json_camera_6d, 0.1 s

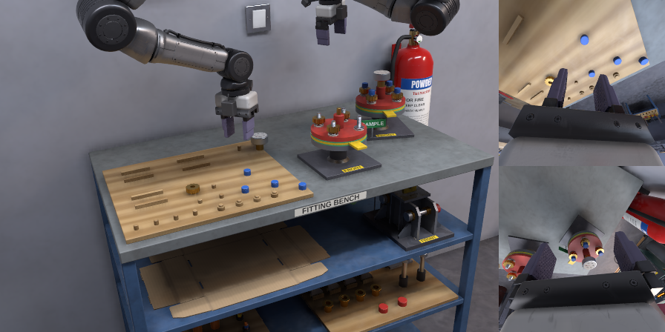R 258 -409 1604, 13 83 54, 60 -50 62, 94. L -27 -86 1300, 6 91 41, 89 14 -44, 44. Base. Camera 609, -6 -91 -42
{"right": {"position": [0.258, -0.409, 1.604], "rotation": [-0.790, -0.243, 0.563, 0.598, -0.503, 0.623], "gripper": 0.094}, "left": {"position": [-0.027, -0.086, 1.300], "rotation": [0.460, -0.395, 0.795, 0.886, 0.139, -0.443], "gripper": 0.044}, "base": [0.000, 0.000, 0.000]}

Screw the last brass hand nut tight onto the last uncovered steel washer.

{"right": {"position": [0.258, -0.409, 1.604], "rotation": [-0.790, -0.242, 0.563, 0.598, -0.504, 0.623], "gripper": 0.094}, "left": {"position": [-0.066, -0.055, 1.289], "rotation": [0.042, -0.420, 0.907, 0.997, -0.035, -0.063], "gripper": 0.044}, "base": [0.000, 0.000, 0.000]}
